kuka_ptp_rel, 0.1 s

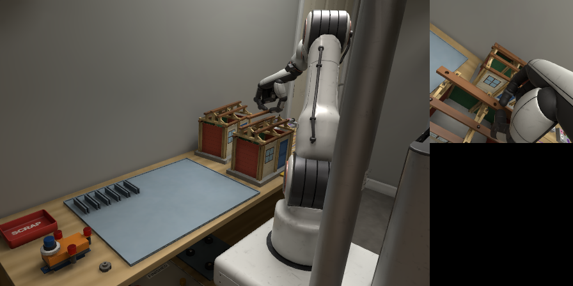R joints 59 25 81 18 70 -94, 499 -479 257, 0 1 -100, 100 2 0, 0, tips 24 51 154, 26 81 156, 9 64 89, -14 61 79, -31 60 72. Torso joints 580. Base. Camera -208 623 616, 63 -69 -36, -73 -68 4

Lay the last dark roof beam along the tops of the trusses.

PTP_REL {A1 0.06, A2 0.12, A3 0.08, A4 0.28, A5 -0.07, A6 -0.26}
